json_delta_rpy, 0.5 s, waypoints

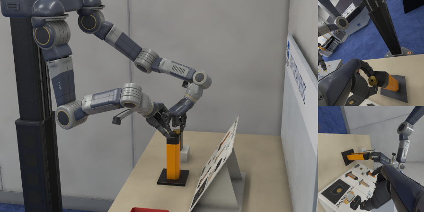R 490 -191 313, 63 16 -76, -24 97 0, 59, tips 15 -4 124, 16 97 126, 6 43 74, -10 40 66, -21 39 59. L 484 68 226, 0 0 -100, 81 58 0, 33, tips 15 -23 125, 23 -71 125, 7 -71 125, -10 -40 66, -22 -39 59. Base. Camera 773 -1722 871, -19 94 -29, 98 19 -1

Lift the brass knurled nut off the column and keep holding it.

{"right": {"position": {"x": 0.2, "y": 0.1, "z": -0.2}, "rotation": {"roll": -0.5, "pitch": 0.5, "yaw": 0.0}, "thumb": {"thumb_x": 0.2, "thumb_y": 0.1, "thumb_z": 0.7}, "index": {"index_x": 0.1, "index_y": 0.2, "index_z": 0.0}, "middle": {"middle_x": 0.6, "middle_y": 0.0, "middle_z": -0.1}, "ring": {"ring_x": -0.1, "ring_y": 0.2, "ring_z": 0.1}, "little": {"little_x": 0.7, "little_y": -0.2, "little_z": 0.7}}, "left": {"position": {"x": 0.8, "y": 0.6, "z": -0.4}, "rotation": {"roll": 0.1, "pitch": 0.0, "yaw": 0.2}, "grip": 0.23, "thumb": {"thumb_x": 0.0, "thumb_y": -3.0, "thumb_z": -0.3}, "index": {"index_x": 0.0, "index_y": 9.1, "index_z": 0.1}, "middle": {"middle_x": 0.0, "middle_y": 9.1, "middle_z": 0.1}, "ring": {"ring_x": 0.0, "ring_y": 0.1, "ring_z": 0.0}, "little": {"little_x": 0.3, "little_y": 0.0, "little_z": -0.6}}, "base": {"forward": -0.4, "left": -0.2, "turn_left": 0.0}}
